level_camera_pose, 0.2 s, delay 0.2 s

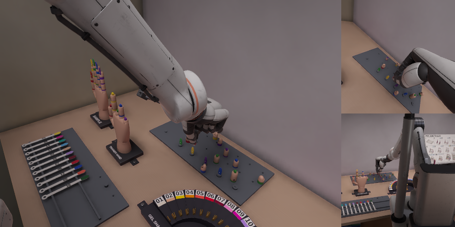R 83 435 548, 1 98 18, 56 -15 82, 0, tips 21 57 176, 23 74 178, 9 64 89, -14 60 80, -31 59 72. Base. Camera 548, 1 54 84, 100 -2 0
R521609387501598518556485582000t500500500i500500500m500500500r500500500l500500500 B500500500

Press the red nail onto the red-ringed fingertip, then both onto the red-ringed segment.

R519612409496598518542485590000t502514495i503486495l501500500
